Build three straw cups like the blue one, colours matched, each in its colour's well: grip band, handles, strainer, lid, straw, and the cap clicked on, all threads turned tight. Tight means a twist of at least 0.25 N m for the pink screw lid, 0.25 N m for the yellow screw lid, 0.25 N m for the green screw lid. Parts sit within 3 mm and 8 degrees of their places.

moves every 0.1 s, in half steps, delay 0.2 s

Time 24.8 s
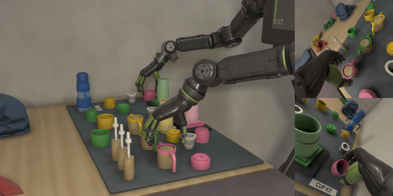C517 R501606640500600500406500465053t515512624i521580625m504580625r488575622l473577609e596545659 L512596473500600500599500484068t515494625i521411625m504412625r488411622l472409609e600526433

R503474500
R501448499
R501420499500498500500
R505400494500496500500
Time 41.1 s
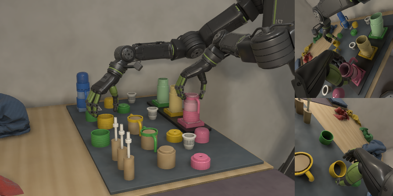C517 R461601550500600500424500435072t515503624i521590626m504590626r488591622l473589609e544546602 L537586550500600501599500484048t515486625i521423626m504424626r488430622l472427609e578531469

L501504499
hold
hold
R501506499t500504500i500496500m500495500r500496500l499497500 L503496500t500486498i500508499m500505499
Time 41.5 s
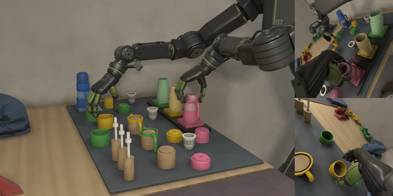C517 R461601550500600500424500435072t515503624i521590626m504590626r488591622l473589609e544546602 L537589550500600501599500484048t515486625i521423626m504424626r488430622l472427609e578532469

R501516496l499497500 Lt500495500i500503500m500502500
R503520497t500504500i500496500m500495500r500496500l499499499 L503494500t500501500i500499500m500499500r500499500l500499500
R503518497t500504500i500496500m500495500r500495500l499502499 L503490497t500503500i500497500m500497500r500496500l500496500
R504510498t500504500i500496500m500495500l499503498 L504474498t500505500i500495500m500495500r500494500l500494500
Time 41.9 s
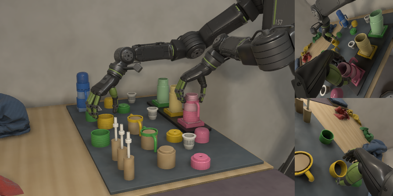C517 R461603550500600501424500435066t515506624i521587626m504587626r488588622l473584611e544547601 L537589550500600501599500484049t515487625i521422626m504423626r488430622l472427609e578532469

R503502500t500504500i500496500m500495500r500495500l499503498 L503456500t500508499i500491499m500490499r500486500l501487500
Rt500504500i500495500m500495500r500495500l499508498 L503448500t500505500i500493500m500492500r500486500
Rt500499500i500495500m500499500r500495500 L503452500t500501500i500497500m500496500
Rt500500499i500500499m500499500r500494500 L501470499l500498500
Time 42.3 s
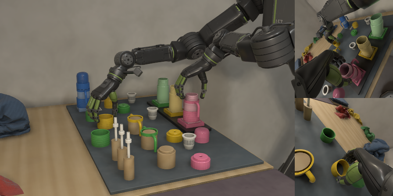C517 R461606549500600501424500434057t515510624i521583626m504581626r488583622l473582611e544547600 L537584550500600501599500484061t515492625i521417626m503417626r488422622l472419610e577530469

Rt501510499i500497499m500497499 Lr500499500l500498500
Rt501520498i500493499m501495498
Rt501525497i500489499m501493498
Rt501523497i500488499l500499500
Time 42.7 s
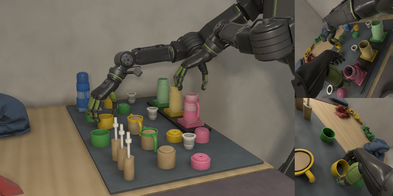C517 R461606549500600501424500435055t515510624i521581625m504580626r488576622l472590609e544547600 L537577550500600501599500484066t515494625i521413626m503413626r488413622l472412609e576526468

Ri499486499m500490499r500499500
Rt501522496m500490498 L503496500
Rl500499500
R507488501 L502494489t500498500m501501500r500503500l500503500
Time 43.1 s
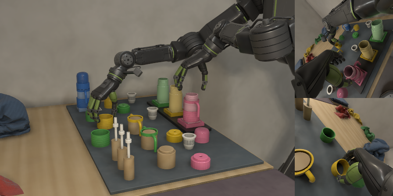C517 R461606549500600500424500435053t515513624i521581625m504580625r488575622l472589609e544547600 L537577550500600501599500484065t515493625i521413626m503413626r488412622l473411609e576526468

R513470504 L498490472500502500500t501490500i500504500m501503499
R529452510500498500500l500498500 L496496448500504500500t500497500i500501500m500501500e519498452
R552442520500496500500 L493514424499508501500t500489499i500506499m500504499e532504434
R571440529500494500500 L491530408499510501500t500503500i500501500m500501500l500499500
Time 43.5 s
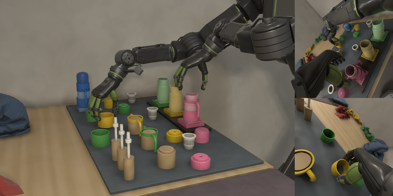C517 R462603550500600500424500435053t515513624i521581625m504580625r488574622l472588609e545547602 L537576547500600501599500483061t515490625i521414626m504414625r488415622l473414610e577525466

R580440534499494499500 L489536404500510500500t500504500
R583444534499494499500l500499500 L489540407500510500500i500498500
R584446535501492499500 L489546407500510500500
R586448536501492499500 L489552413500510500500
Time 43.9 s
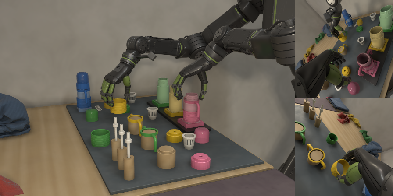C517 R475591555499600500427499432052t515513624i521581625m504580625r488574622l472586609e552550618 L534582529500600501597500477057t515488625i521417626m504416625r488415622l473413609e585526450

R587450538500492497500 L490554418500508500500
R587454538500492497500 L493550432500506500500
R587456538500492497500 L496540456499504501500
R589458539501494499500 L499528477
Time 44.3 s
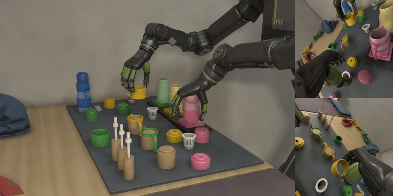C517 R493580564499600500431500428052t515513624i521581625m504580625r488574622l472585609e560548635 L532594509500600500595500469059t515490624i521416625m504416625r488415622l473413609e595526438

R589462539500494500500
R589470539499494499500 L501500499500500500500
R586482536500494497500
R567496527
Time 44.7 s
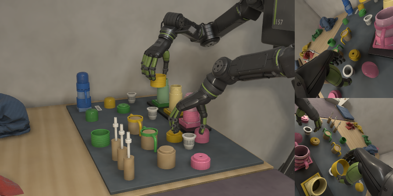C517 R512571572499600500434500425052t515513624i521581625m504580625r488574622l472585609e570541651 L531600503500600500595500468059t515490624i521416625m504416625r488415622l473413609e598528436

R545512516500496500500
R523516507
R509510502
R503500500501500499500
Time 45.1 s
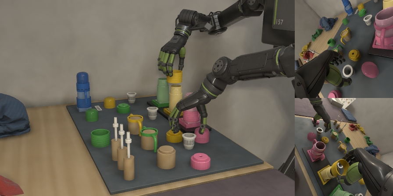C517 R526570578499600500437500423052t515513624i521581625m504580625r488574622l472585609e579530662 L531600503500600500595500467059t515490624i521416625m504416625r488415622l473413609e598528436

hold
hold
R503502500499500499500
R501508501497500497500
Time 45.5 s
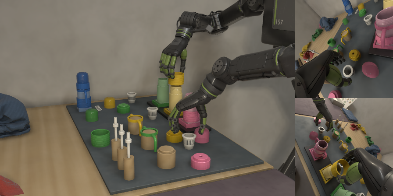C517 R527572579500600501437500422052t515513624i521581625m504580625r488574622l472585609e580530663 L530600503500600500595500468059t515490624i521416625m504416625r488415622l473413609e598528436

R501516501
R503526500 L503498500
R504530498
R501530499
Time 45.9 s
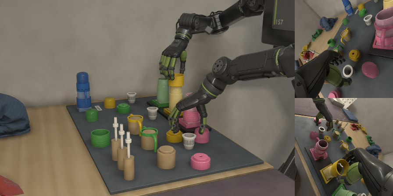C517 R527574579501600499437500422052t515513624i521581625m504580625r488574622l472585609e581530663 L531600503500600500595500468059t515490624i521416625m504416625r488415622l473413609e598528436

R501528499
R503526500
R504534498
R504544498
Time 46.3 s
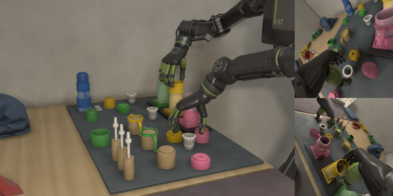C517 R527581579501600499437500422052t515513624i521581625m504580625r488574622l472585609e583534662 L531600503500600500595500468059t515490624i521416625m504416625r488415622l473413609e598528436

R503546500
R503546500
R503540500
R503530500
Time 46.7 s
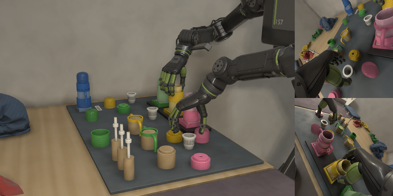C517 R527592579502600499437500422052t515513624i521581625m504580625r488574622l472585609e585540660 L531600503500600500595500468059t515490624i521416625m504416625r488415622l473413609e598528436

R503518500
R503512500
hold
hold
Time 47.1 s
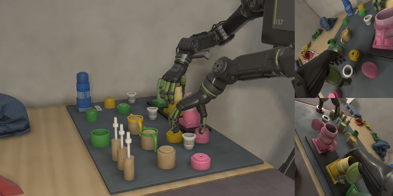C517 R528598579501600499437500422052t515513624i521581625m504580625r488574622l472585609e587542659 L531600503500600500595500468059t515490624i521416625m504416625r488415622l473413609e598528436

Rt500517498i500490499m500493499l500499500
R501496499t500506500i500496500m500498500
R501494499t500499500i500501500m500501500r500501500l500502500
R501490499t500497500i500503500m500503500r500504500l500503500
R504472498t500496500i500505500m500505500r500506500l500506500
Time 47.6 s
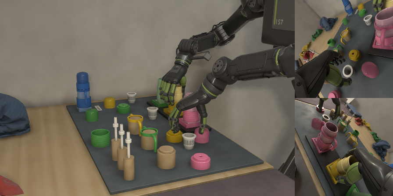C517 R527598579501600499437500422054t515512624i521581626m503580626r488574622l472584609e587542658 L531600503500600500595500468059t515490624i521416625m504416625r488415622l473413609e598528436

R504450498t500493500i500508500m500508500r500514500l500505499
R503426500t500495500i500505500m501506500
R500406497l501500500
R494410489l501500500
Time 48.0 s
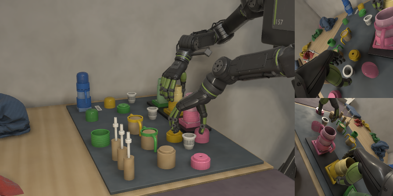C517 R528591579501600499437500422067t515506624i521588626m503587626r488585622l472590609e584537661 L531600503500600500595500468059t515490624i521416625m504416625r488415622l473413609e598528436

R482424476
R462452455
R447478436l499500500
R438502426
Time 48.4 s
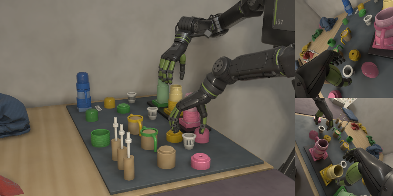C517 R525575576501600499437500422070t515505624i521589626m504589626r488589622l473591609e579534660 L531600503500600500595500468059t515490624i521416625m504416625r488415622l473413609e598528436

R435518420500500503500
R436530422l500499500
R438538426
R439546430l501499501
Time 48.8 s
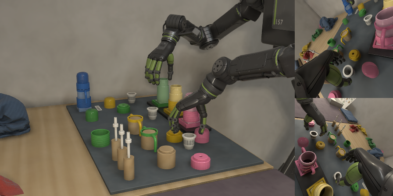C517 R512575561502600500437501422070t515504624i521589626m504589626r488589622l472591609e564546642 L531600503500600500595500468059t515490624i521416625m504416625r488415622l473413609e598528436

R441552431
R444556437500502503500
R449556443l500501500
R464550460500500503500
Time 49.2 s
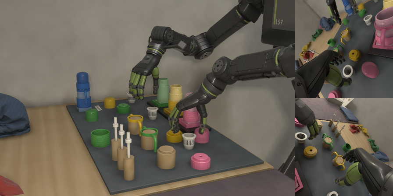C517 R498585545502600500437501422070t515504624i521589626m504589626r488589622l473590609e556552623 L531600503500600500595500468059t515490624i521416625m504416625r488415622l473413609e598528436

R480538477
R493520493
R500506500
R501500501
